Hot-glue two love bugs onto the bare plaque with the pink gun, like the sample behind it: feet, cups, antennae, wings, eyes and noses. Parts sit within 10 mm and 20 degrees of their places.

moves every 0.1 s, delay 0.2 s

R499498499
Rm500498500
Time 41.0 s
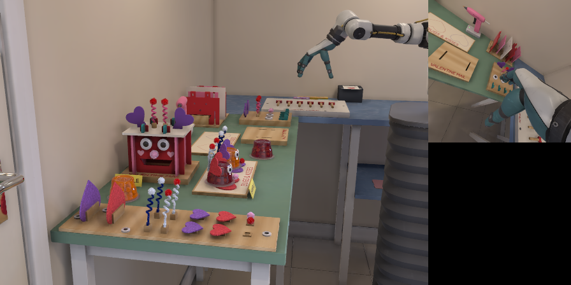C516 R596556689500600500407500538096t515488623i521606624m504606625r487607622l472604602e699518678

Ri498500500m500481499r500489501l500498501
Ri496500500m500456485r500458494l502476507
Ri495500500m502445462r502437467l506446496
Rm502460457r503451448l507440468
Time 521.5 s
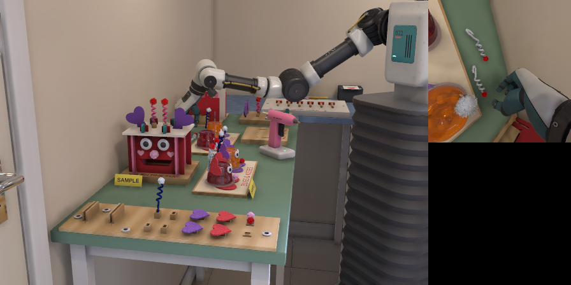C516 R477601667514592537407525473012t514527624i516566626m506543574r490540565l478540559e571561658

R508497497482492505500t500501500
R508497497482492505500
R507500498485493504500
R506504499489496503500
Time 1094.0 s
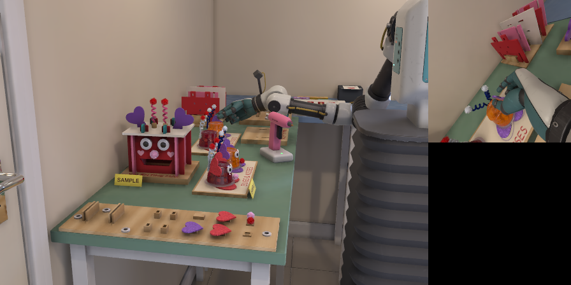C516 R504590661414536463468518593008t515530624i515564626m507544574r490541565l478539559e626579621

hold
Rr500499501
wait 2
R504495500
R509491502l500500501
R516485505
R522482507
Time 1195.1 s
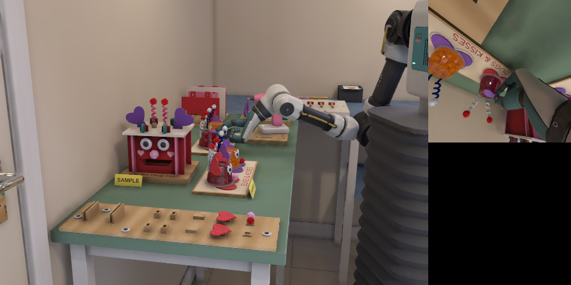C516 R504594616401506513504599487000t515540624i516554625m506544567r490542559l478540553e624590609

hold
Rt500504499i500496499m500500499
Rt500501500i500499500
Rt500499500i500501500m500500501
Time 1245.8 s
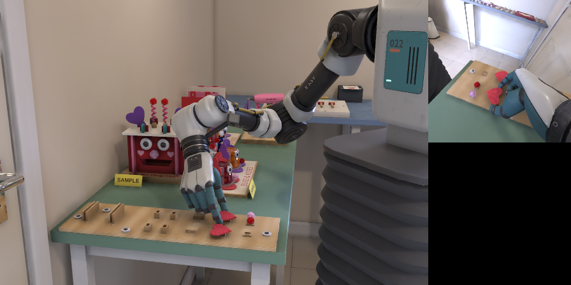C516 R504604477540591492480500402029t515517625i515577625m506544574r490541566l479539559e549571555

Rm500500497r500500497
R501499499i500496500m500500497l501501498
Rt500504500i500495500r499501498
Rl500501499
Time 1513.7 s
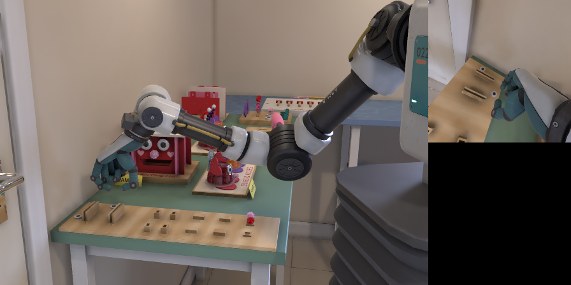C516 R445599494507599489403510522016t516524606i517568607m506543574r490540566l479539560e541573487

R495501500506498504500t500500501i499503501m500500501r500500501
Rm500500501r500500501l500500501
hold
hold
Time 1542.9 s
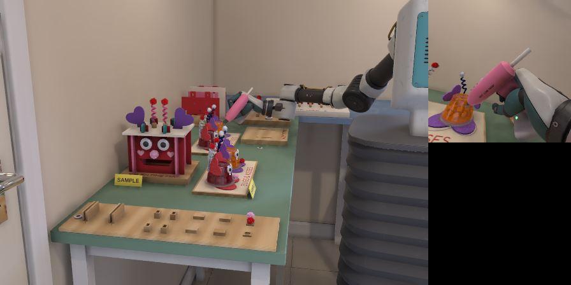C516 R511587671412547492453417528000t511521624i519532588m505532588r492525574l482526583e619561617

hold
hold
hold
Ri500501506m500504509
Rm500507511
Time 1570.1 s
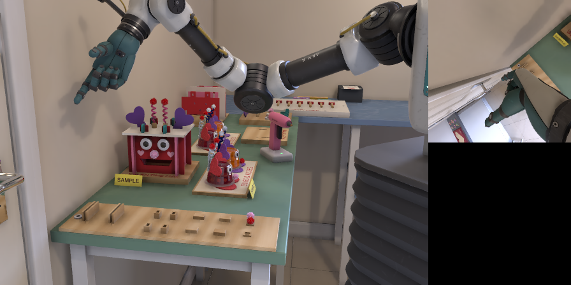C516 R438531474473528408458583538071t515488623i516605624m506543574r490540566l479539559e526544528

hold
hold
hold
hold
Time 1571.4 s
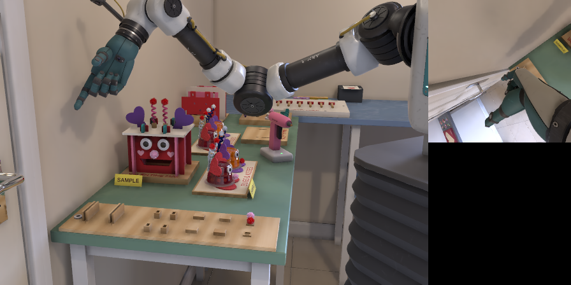C516 R438536475481535408452578540071t515488623i516605624m506543574r490540566l479539559e525545527

R500551501524472507500
R500552501524472508500
R501552501524471508500
R502552502524471508500
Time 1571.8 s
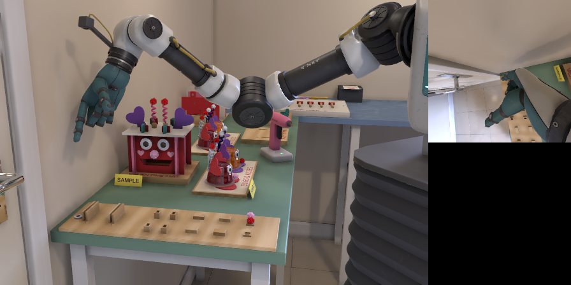C516 R438556476508560420432561539071t515488623i516605624m506543574r490540566l479539559e524551518

R502551501523472508500
R502550501523473507500
R502547500521475507500
R502535500517480505500
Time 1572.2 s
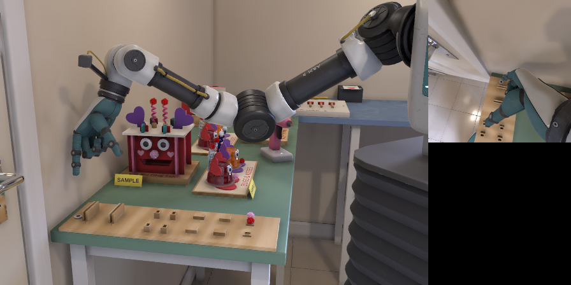C516 R439578478526582448414543526071t515488623i516605624m506543574r490540566l479539559e523557507

R502524500512486504500
R502511500506493503500
hold
hold
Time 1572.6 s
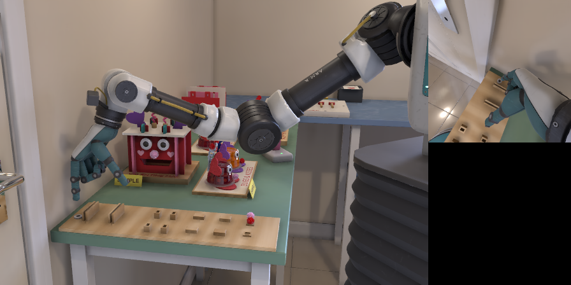C516 R439592479530592474407534511071t515488623i516605624m506543574r490540566l479539559e525562499

R501497500500500500500
hold
hold
hold
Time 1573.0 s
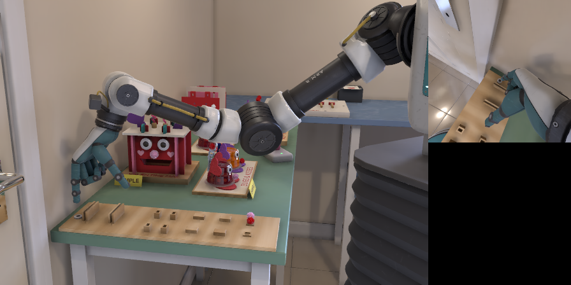C516 R439592479530592474406533511071t515488623i516605624m506543574r490540566l479539559e525562499

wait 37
R502507499
R502515499
R502518498
R501512499
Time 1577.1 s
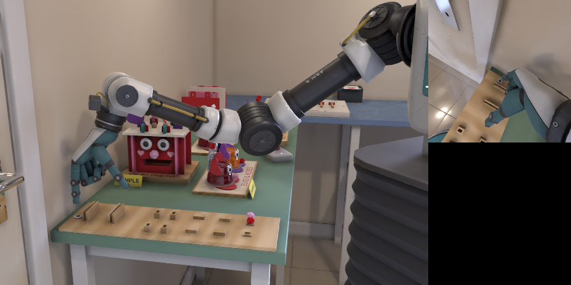C516 R439594479530592474406533511071t515488623i516605624m506543574r490540566l479539559e525562499

R501506499
hold
hold
hold
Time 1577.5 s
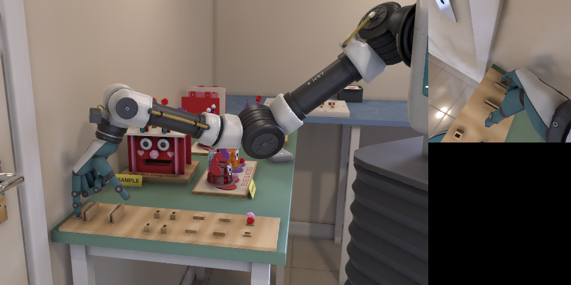C516 R439599479530592474406534511071t515488623i516605624m506543574r490540566l479539559e527564498

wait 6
R501499499
hold
R501500499
hold
R502500500
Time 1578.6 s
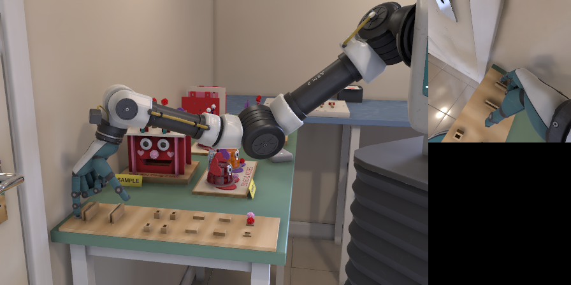C516 R439599479530592474406533511071t515488623i516605624m506543574r490540566l479539559e527564498

hold
R501498500
Ri499500500
hold
R502498499
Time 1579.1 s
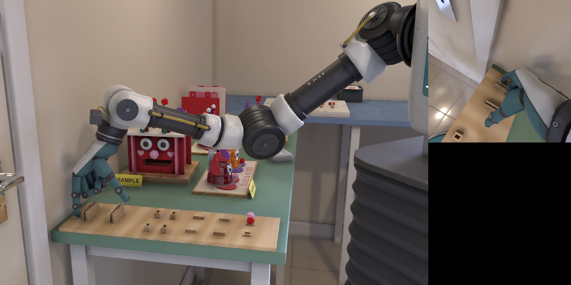C516 R439599479529592474406533511071t515488623i516605624m506543574r490540566l479539559e527564498

hold
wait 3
R502499500
R502499501
R503499504i501500500
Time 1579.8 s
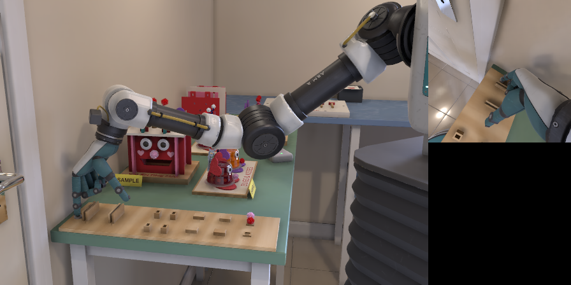C516 R439599479530592474406533511072t515488623i515606624m506543574r490540566l479539559e527564498

R503499508
R504499511
R504499514i500502499
R505499515i499503499
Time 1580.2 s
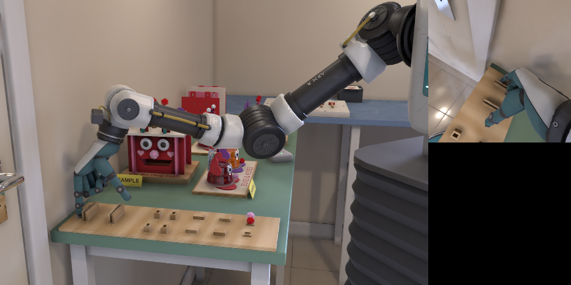C516 R440599480530592474406533511070t515488623i516604624m506543574r490540566l479539559e527564499

R505499516i499504499
R505499517i499504498
R505499517i499503499
R505499516
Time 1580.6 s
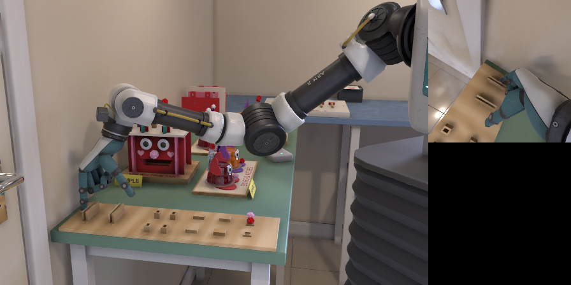C516 R441600487529592474406533511071t515488623i516605624m506543574r490540566l479539559e529564506

R506498514
R508498511i499502499
R511499508
R513499505
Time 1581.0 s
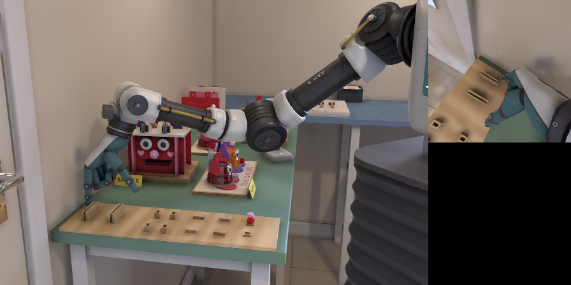C516 R442599492529592474406533511072t515488623i515607623m506543574r490540566l479539559e530563511

R514499502
R514499500
R512499498i500501500
R509498498
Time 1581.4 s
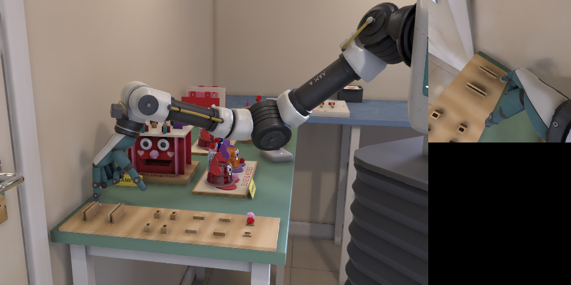C516 R447600494529592474406533511072t515488623i515606623m506543574r490540566l479539559e533564516

hold
hold
hold
R500493500501500500500t500505501i500493502
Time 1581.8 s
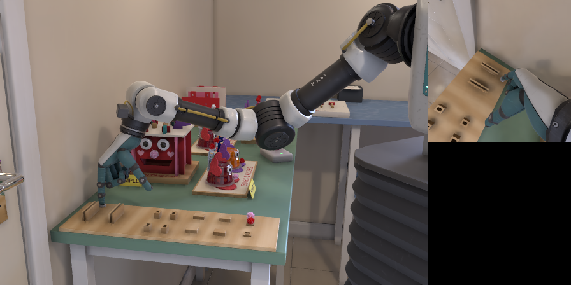C516 R449599494529592474406533511072t515488623i515607623m506543574r490540566l479539559e536565519

R499487500502500502500t500511501i500487502
R496488500504501504500t500514501i500483499
R494494499506501506500t500512498i500487495
R492500499507501507500t500510492i501486483
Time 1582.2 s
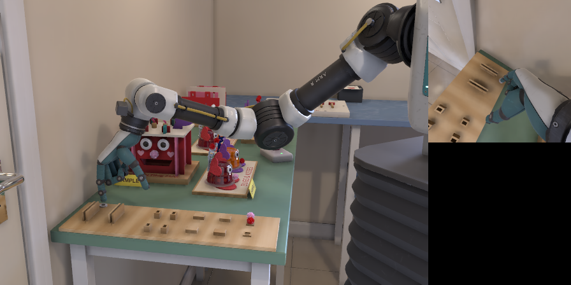C516 R449597494528593476406532512059t515496624i515596625m506543574r490540566l479539559e535565519

R492501500507501508500t500512484i501488485
R492502500507501508500t500510485i501490490
R493502500507501508500t501511490i501490497
R493502500507501508500t501508497i500499499
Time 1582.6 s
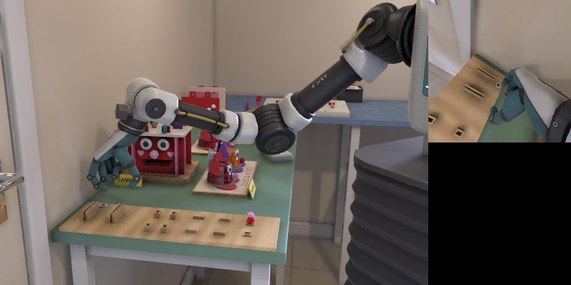C516 R445597495519597483404522515033t516513613i516577609m506543574r490540566l479539559e536567516

R493501500507501508500t500505498i501494498m500500499r500500499l500500499
R493501500507501507500t500502499i500497500m500501500r500500501l500500501
R493501500507501507500t500502500r500500501l500500501
R493501500507501507500m500500501
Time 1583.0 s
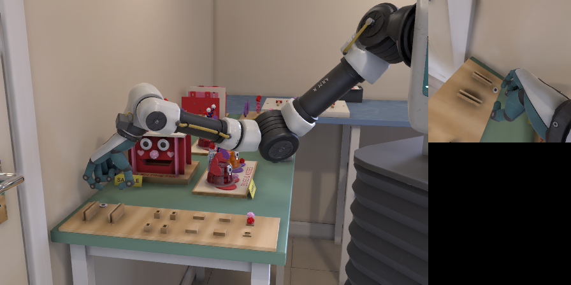C516 R441599495509599492402510518020t516522606i517570607m506543574r490540565l479539559e537570512

R495501500506500506500t500502499i500497499
R497500499503500504500t501510497i502489496m500500498r500500497l500500498
Rt501503499i501497499m500500499r500500499l500500499
Rt500499501i499504502m500500501
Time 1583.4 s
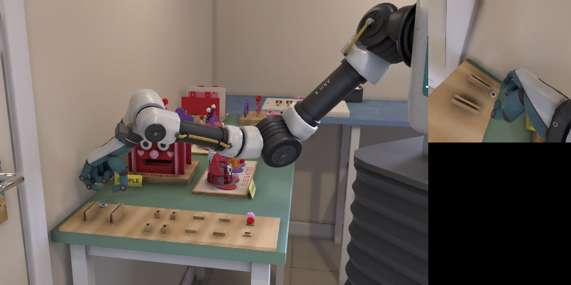C516 R438600496501600500402501519016t516524606i517567607m506544574r490540566l479539560e538572508

R502498500t500496502r500500501l501500501
Rt500498501i499504501m500500501
hold
hold
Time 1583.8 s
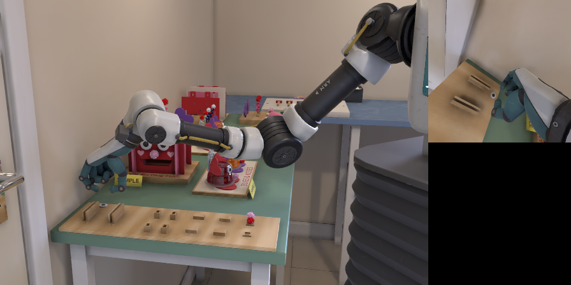C516 R438600495500600500402500519015t517526606i517568608m506544574r490540566l479539559e538572508

R500509501
R499519502
R499525502
R498519501
R500510500
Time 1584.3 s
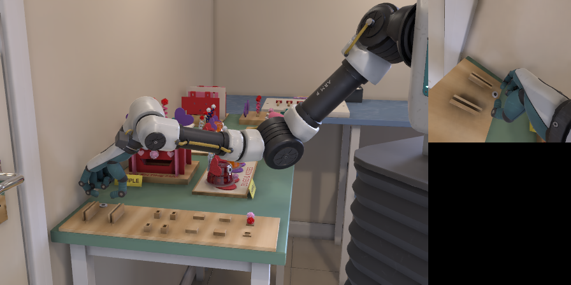C516 R437606496500600500402500519016t517526606i517569608m506544574r490540566l479539560e539573507

R501503500
hold
R501498500
hold
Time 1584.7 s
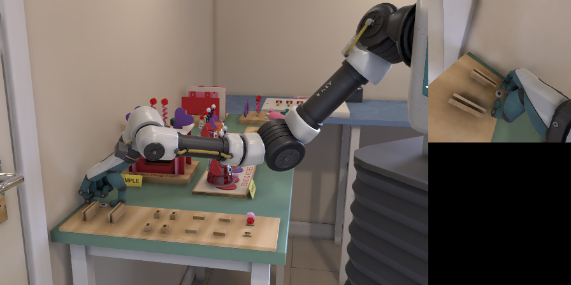C516 R437609496500600500402500519016t517526606i517569607m506544574r490540566l479539560e539574506

R501499500t500511500i501489501
Rt500502500i500498500m500500499
R501500499t501504498i501497498m500500497r500501498l500500498
Rt501505497i501496497m500500497r500500497l500500497
R501499499m500500497r500500497
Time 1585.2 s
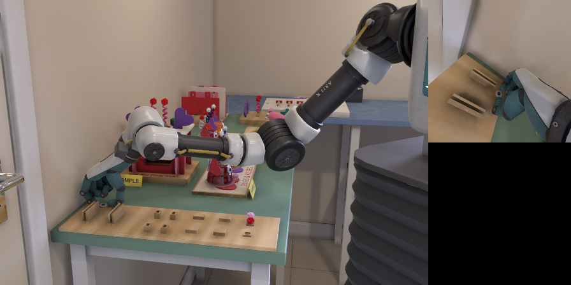C516 R437609496500600500402500519007t517531607i518563608m506543574r490540566l479539560e539574506

Rt500503499i500497500m500500497r500500497l501501497
Rm500500497r500500497
Rt500503499m500500497r500500497l501501498
R502497500t501504499i501496499m500500497r500500497l500500498
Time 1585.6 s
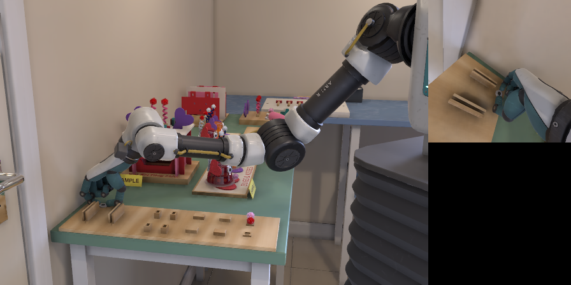C516 R437610496500600500402500519005t517533605i518562606m507544570r490540562l479540556e539574506

R502493500t500503500i500497500m500500497r500501498l500500498
R501486500m500501498l500501499
R501478500t500504499i500496499l500501499
R501478499t501504498m500501499r500501499
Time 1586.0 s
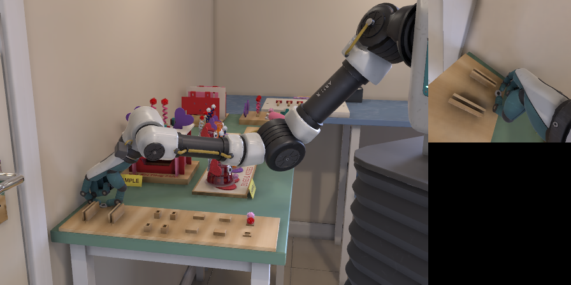C516 R437609496500600500402500519004t518534605i518561607m507544566r490540559l479540553e539574506

Rt500502499i500498499
R501495499
R501498500m500499501r499501501l500500501
hold
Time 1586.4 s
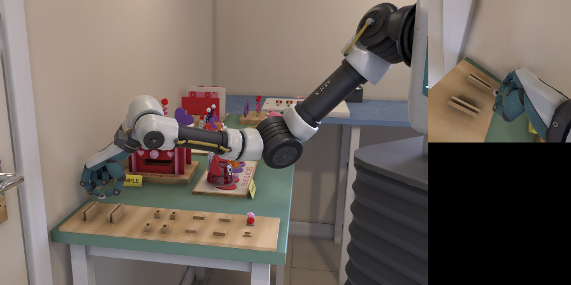C516 R437603496500600500402500519003t518534606i518561607m507545565r490541558l479541552e538572507

R501499500m500499502r500500501
R502506500
R503514500
R503516500
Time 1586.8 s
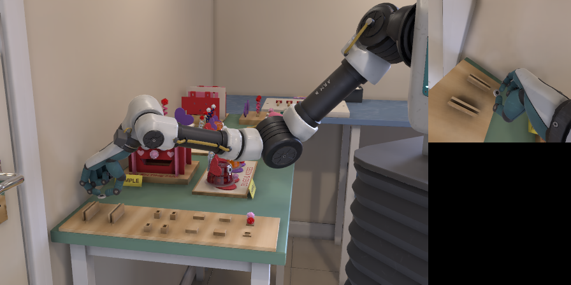C516 R437603496500600500402500519003t517534606i518561607m507544566r490542559l478541553e538572507

R502511499
R501504499
hold
R501498500
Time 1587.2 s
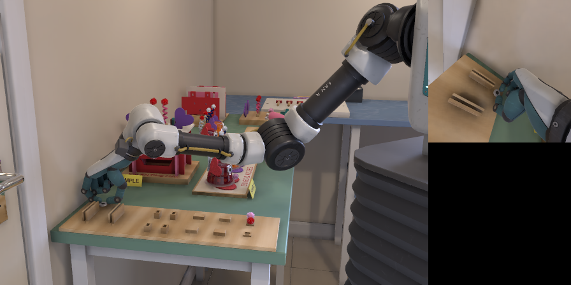C516 R437608496500600500402500519003t517534606i518561607m507544567r490542559l478541553e539574507

hold
hold
Rt500501500i500499500
Rt500501500i500500501
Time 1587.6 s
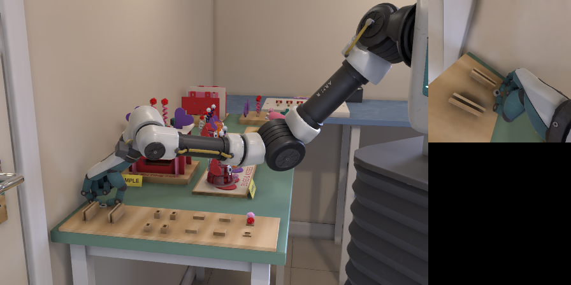C516 R437609496500600500402500519003t517534606i518561607m507544567r490542559l478541553e539574507

Rt500498500i500502500
Rt500495501i500505500
Rt500491502i499507500m500500503r500500502l500500502
Rm500500505r500499504l501498503
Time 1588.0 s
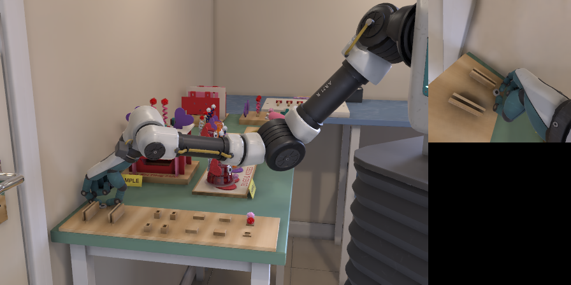C516 R437609496500600500402500519003t517534606i518561608m507544567r490542559l478541553e539574507

Rt499496500i499503500m500500505r500499505
Rm500500504r500498503l501498503
Rt500499499r500500502l500500502
Rm500500502r500500502l500500502
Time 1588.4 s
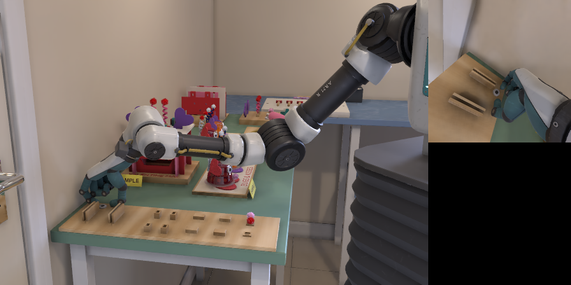C516 R437609496500600500402500519015t517526607i517568608m507543571r490541563l479539556e539574507

hold
Rl500500501
R501498498l500500501
R501498494
R501498492
R501499494
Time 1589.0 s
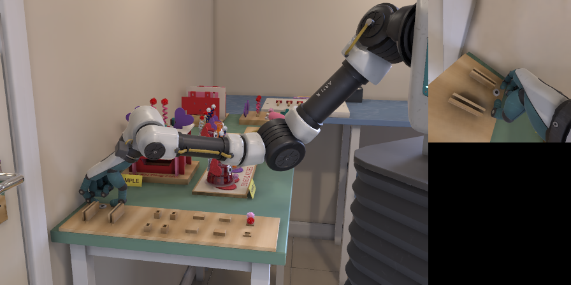C516 R437609496500600500402500519016t517525606i517568608m506543574r490540566l479539559e539574506

hold
R501499500
hold
hold
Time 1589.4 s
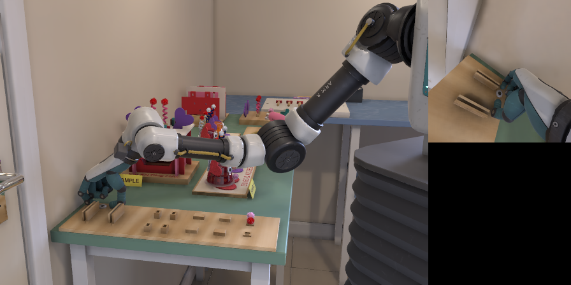C516 R437609494500600500402500519016t517525606i517568607m506543574r490540566l479539560e539574505

hold
R500499499t500506500i500495500
R499500499t500507500i500498500
Rt500503499i500497499m500500499r500500499l500500499
Rt501503498i501496498m500500497r500500497l501500497
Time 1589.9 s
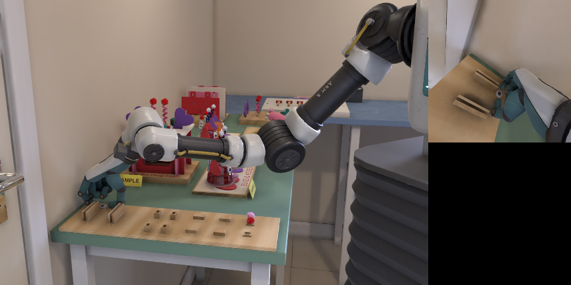C516 R436609494500600500402500519010t517530606i518565607m507543574r490540566l479539560e539574504

Rt501503498i501495498
Rt501504499m500500497r500500497l501501497
R502498499i500497500m500500497r500500497l501501497
Rt500501500i500498501m500500497
